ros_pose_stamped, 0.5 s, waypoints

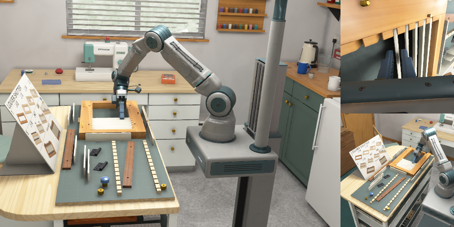R 460 -232 46, 2 70 -71, 1 71 70, 13. Base. Camera 624 1550 708, -21 -92 -33, -98 20 6
pose: {position: {x: 0.4600, y: -0.2324, z: 0.0459}, orientation: {x: 0.010, y: 0.925, z: 0.381, w: 0.004}}
gripper: {position: 0.0128}
base: {forward: 0.0000, left: 0.0000, turn_left: 0.000}

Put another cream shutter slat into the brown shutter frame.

pose: {position: {x: 0.4816, y: -0.2232, z: 0.1008}, orientation: {x: -0.085, y: 0.938, z: 0.335, w: -0.028}}
base: {forward: 0.0000, left: 0.0000, turn_left: -0.001}
